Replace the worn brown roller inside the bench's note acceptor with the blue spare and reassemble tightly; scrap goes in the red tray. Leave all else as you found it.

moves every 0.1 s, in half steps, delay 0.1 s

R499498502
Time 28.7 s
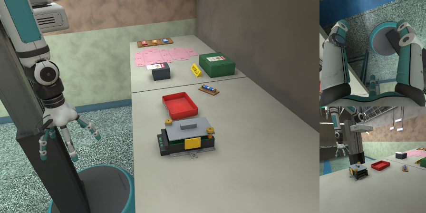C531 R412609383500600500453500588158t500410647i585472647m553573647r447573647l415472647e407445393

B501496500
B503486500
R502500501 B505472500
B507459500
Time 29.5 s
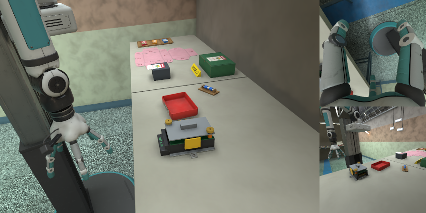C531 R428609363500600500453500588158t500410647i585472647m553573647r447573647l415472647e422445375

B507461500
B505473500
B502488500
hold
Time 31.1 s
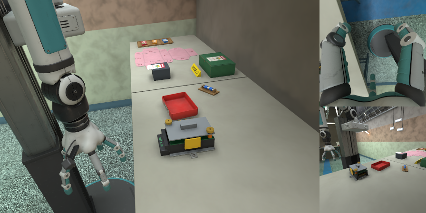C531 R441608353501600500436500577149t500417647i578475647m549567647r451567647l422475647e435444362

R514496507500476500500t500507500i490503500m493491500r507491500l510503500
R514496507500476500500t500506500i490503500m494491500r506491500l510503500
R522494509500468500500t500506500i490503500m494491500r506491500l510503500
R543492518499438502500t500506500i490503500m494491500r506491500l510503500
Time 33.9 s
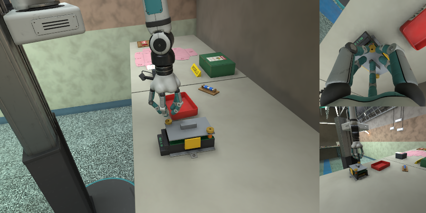C531 R495603413500600500600500506035t500474647i524492646m515520646r485520646l476492646e475440417

hold
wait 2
R496498500
hold
hold
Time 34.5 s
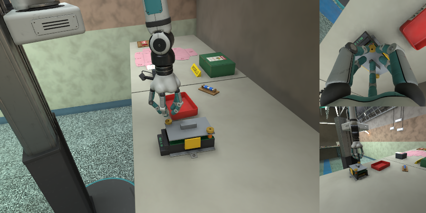C531 R495603413500600500600500506035t500474647i524492646m515520647r485520646l476492646e475440417

hold
R498496499e496500500
Re495500502
hold
Re493500501
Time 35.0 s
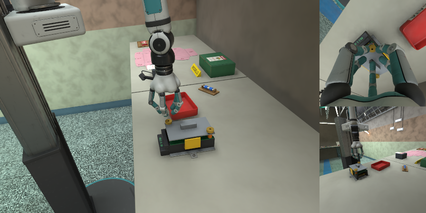C531 R495603413500600500600500506035t500474647i524492646m515520647r485520646l476492646e475440417

Re487502502
Re485502503
Re485502503
Re485502503
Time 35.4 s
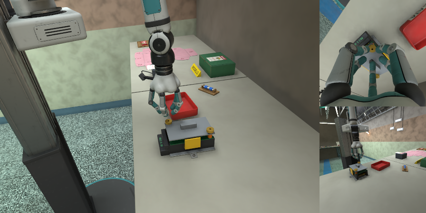C531 R495603413500600500600500506035t500474647i524492646m515520647r485520646l476492646e473441418

Re480504503
Re478504504
Re475506505
R498496499e472506506
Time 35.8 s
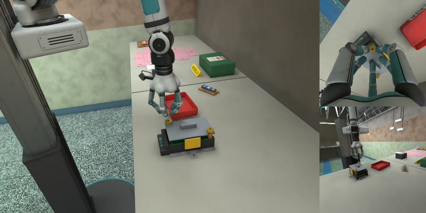C531 R495603413500600500600500506035t500474647i524492646m515520647r485520646l476492646e469442418

Re470508505
Re469508507
Re469510507
Re469512507
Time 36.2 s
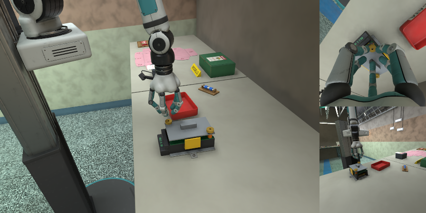C531 R495602413500600500600500506035t500474647i524492646m515520647r485520646l476492646e462443420

Re469512507
Re469514507
Re469514507
Re469514507
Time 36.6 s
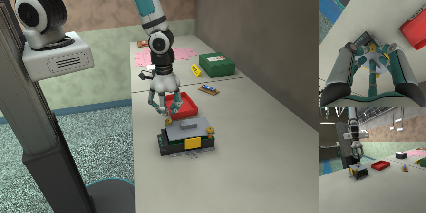C531 R495602413500600500600500506035t500474647i524492646m515520647r485520646l476492646e456446421

Re469516507
R497500501e469518507
Re468518506
Re467520507
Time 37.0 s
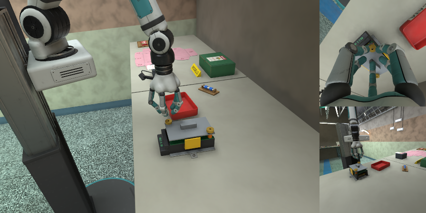C531 R495603413500600500600500506035t500474647i524492646m515520647r485520646l476492646e449449422

Re468520506
Re475516505
R498500499e482514504
Re486512501
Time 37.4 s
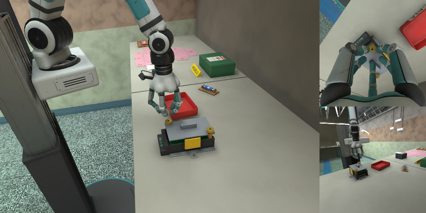C531 R495602413500600500600500506035t500474647i524492646m515520647r485520646l476492646e442453424

hold
Re493506501
hold
hold
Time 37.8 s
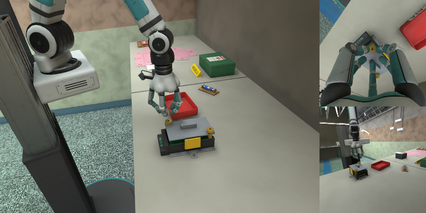C531 R495603413500600500600500506035t500474647i524492646m515520647r485520646l476492646e439455424

hold
hold
R498506499500520500500
R499510497500540500500
